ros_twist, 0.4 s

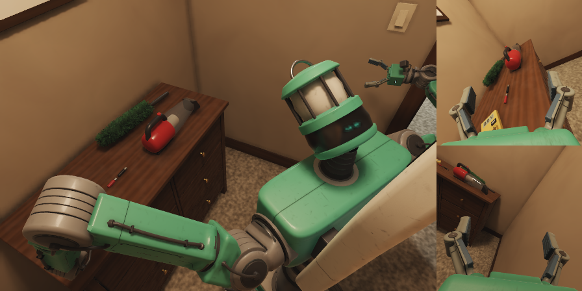R 372 -625 232, 83 55 -10, 56 -78 29, 116. L 436 490 169, 70 -70 -12, -68 -61 -42, 116. Base. Camera -162 432 887, 60 -34 -73, -54 -84 -4

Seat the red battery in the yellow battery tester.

right_twist: {linear: {x: -0.001, y: 0.001, z: -0.090}, angular: {x: 0.00, y: 0.00, z: 0.00}}
right_gripper: {position: 0.116}
left_twist: {linear: {x: 0.000, y: 0.001, z: -0.090}, angular: {x: 0.00, y: 0.00, z: 0.00}}
left_gripper: {position: 0.116}
cmd_vel: {linear: {x: 0.000, y: 0.000}, angular: {z: 0.000}}
